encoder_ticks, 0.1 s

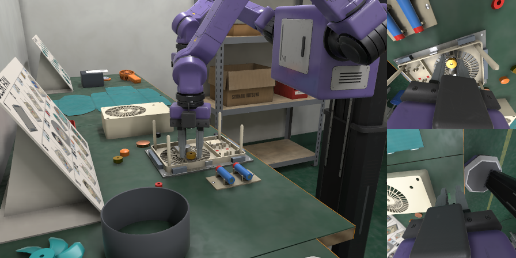R joints 130 51 49 121 82 85 -71, 428 -199 918, 0 0 -100, -97 -26 0, 22. L joints 141 -8 3 108 17 -38 85, 480 198 837, 0 0 -100, 96 -28 0, 31. Torso joints 693. Base. Camera 606 964 1163, -16 -93 -32, -98 17 -1
3524,2627,2611,3423,2986,3020,1238,22,3647,1959,2085,3273,2239,1616,3013,31,693,0,0,2048

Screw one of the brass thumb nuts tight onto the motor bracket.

3524,2626,2611,3423,2986,3020,1238,22,3647,1933,2068,3272,2297,1610,3113,26,693,0,0,2048
